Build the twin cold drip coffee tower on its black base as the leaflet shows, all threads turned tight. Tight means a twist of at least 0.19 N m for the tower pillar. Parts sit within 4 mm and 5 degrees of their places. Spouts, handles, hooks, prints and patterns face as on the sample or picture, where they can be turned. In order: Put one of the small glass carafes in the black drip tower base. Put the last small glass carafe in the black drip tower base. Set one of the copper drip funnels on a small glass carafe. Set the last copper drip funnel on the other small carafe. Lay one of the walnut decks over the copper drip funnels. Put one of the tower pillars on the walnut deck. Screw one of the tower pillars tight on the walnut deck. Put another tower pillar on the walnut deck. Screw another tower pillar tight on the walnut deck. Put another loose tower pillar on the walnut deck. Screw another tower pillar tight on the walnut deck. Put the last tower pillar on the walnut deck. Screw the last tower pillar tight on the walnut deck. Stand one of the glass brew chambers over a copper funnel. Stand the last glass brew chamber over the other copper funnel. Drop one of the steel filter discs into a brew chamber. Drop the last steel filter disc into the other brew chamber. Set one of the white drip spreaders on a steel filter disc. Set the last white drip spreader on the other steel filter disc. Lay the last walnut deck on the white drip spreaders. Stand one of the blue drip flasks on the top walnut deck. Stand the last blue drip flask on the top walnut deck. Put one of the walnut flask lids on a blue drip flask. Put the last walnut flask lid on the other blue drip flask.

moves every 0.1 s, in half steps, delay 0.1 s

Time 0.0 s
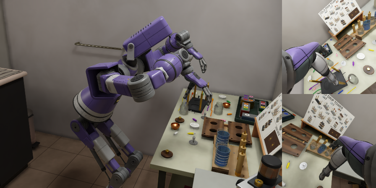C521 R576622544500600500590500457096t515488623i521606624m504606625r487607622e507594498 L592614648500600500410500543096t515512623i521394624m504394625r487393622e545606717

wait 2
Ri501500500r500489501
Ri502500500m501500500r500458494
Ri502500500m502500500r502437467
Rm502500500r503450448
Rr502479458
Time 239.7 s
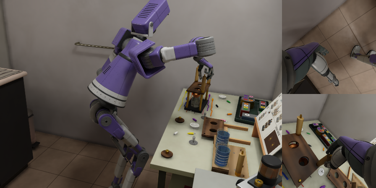C521 R612628655500600500599500510031t514523625i524569626m506569625r490542558e587565578 L453760733475560424492420440096t515512623i521394624m504394625r487393622e439653716

R499502498500398500500i500500499r500499505e465532431
R501500498501406502500r500500504
R502500499501410502500
R502500501502412501500
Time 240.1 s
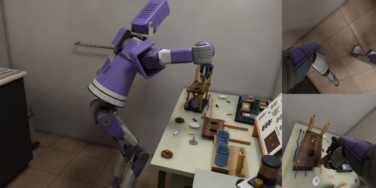C521 R612628654500600499567501574034t515522624i524571625m506571625r490540565e580571563 L453760733475560424492420440096t515512623i521394624m504394625r487393622e439653716

R502500501502414499500e512534505
R502500499500408500500
R501502498500402500500
R500500500500396500500
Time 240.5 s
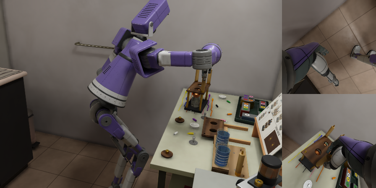C521 R612628654500600500511500599034t515522624i524571625m506571625r490540566e581577563 L453760733475560424492420440096t515512623i521394624m504394625r487393622e439652716

R499500502500392500500
R499500502500392500500
R501500502500390500500
R500500500500390500500e536500596
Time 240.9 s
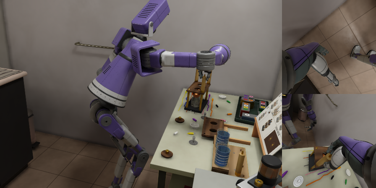C521 R612628654500600500441500581034t515522624i524571625m506571625r490540566e590581576 L453760733475560424492420440096t515512623i521394624m504394625r487393622e439652716

R500502500498390501500e529490600
R500500500498388499500
R500500500498394499500e513488586
R500500500499410498500e506476567
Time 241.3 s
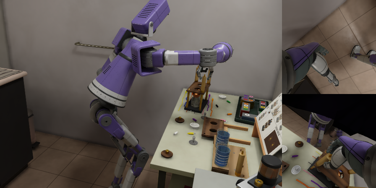C521 R612628655499600501401499516034t515522624i524571625m506571625r490540566e596581595 L453760733475559424492420440096t515512623i521394624m504394625r487393622e439653716

R500500500497432497500e501468549
R500500500497462497500
hold
R501500498500498500500
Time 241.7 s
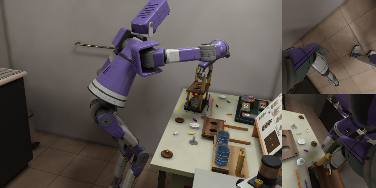C521 R612628655500600500406500466034t515522624i524571625m506571625r490540566e597577606 L453760733475559424492420440096t515512623i521394624m504394625r487393622e439653716

hold
hold
Rt500503500i500499500m500498500
Rt500506500i500496500m500495500
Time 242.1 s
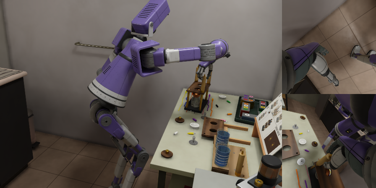C521 R612628655500600500406500465034t515522624i524571625m506571625r490540566e597577606 L453760733475560424492420440096t515512623i521394624m504394625r487393622e439653716

Rm500495500
Rt500505500i500496500m500495500
Rt500505500i500496500m500495500
Rt500502500i500496500m500495500
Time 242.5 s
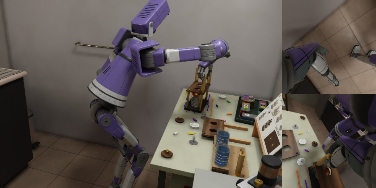C521 R612628655500600500406500466022t515528625i524566625m506565625r490540566e597577606 L453760733475560424492420440096t515512623i521394624m504394625r487393622e439653716

Rt500499500i500496501m500499500
Rt501505499i500499500m500498499
Rt501512497i499498499m500495498r500500498
Rt502518495i499495498m500492497r500500497
R500500500500502500500t502519494i499493497m500492496r500500497
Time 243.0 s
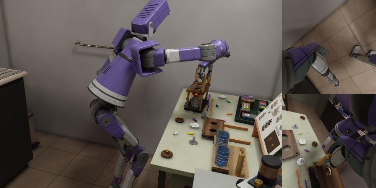C521 R612628655500600500406500466019t515530625i524564625m506563626r490540565e597577606 L453760733475560424492420440096t515512623i521394624m504394625r487393622e439653716

R500500500500518500500i499492497m499491496r500500497
R500500500500542500500r500500497e497496474
R500500500500570500500r500500497
R500500500500594500500r500501497e491498430
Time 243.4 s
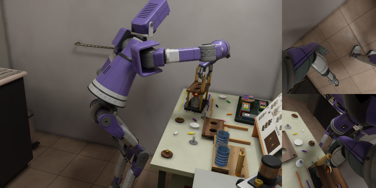C521 R612628655500600500401500485018t515531624i524564625m506563625r490540561e597577604 L453760733475560424492420440096t515512623i521394624m504394625r487393622e439653716

R500500500500606500500t501515496i499494499m500492498r500501497
R500500500500612500500t501512497i499495499m500494498e474496403
R498500501500608500500t501513497i499494499m500493498r500501498
R500500500502608499500t501515495i499493498m500493497
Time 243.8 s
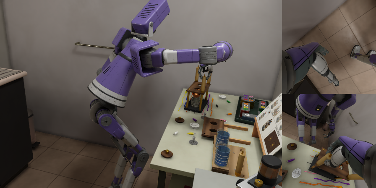C521 R612628654500600499418501557018t515530625i524564625m506563625r490541557e594576587 L453760733475560424492420440096t515512623i521394624m504394625r487393622e439653716

R500500500502608499500t502518495m500492497r500501499e458494412
R500500500502610499500t502519494i499493498r500501499
R500500500502602501500e456478437
R501500502502596501500
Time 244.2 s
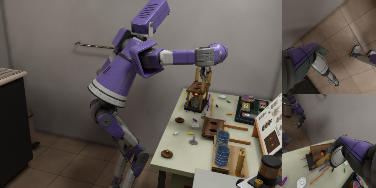C521 R612628654501600499480501598017t514531624i524563625m506562625r490543556e585575569 L453760733475560424492420440096t515512623i521394624m504394625r487393622e439653716

R501500502502592499500
R499500502500586500500e484496479
R499500502501582502500e497516490
R501502502501586502500e510524506
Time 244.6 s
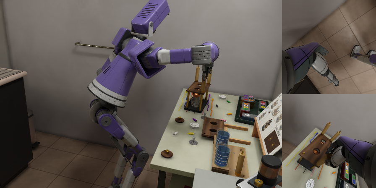C521 R612628654500600500542500591017t513531624i524563625m506563626r490543556e579571562 L453760733475560424492420440096t515512623i521394624m504394625r487393622e439652716

R501500502500592500500e520518521
R501500504500600500500
R503500503500604500500t505518494m500491496
R502500501498610501500e543462590
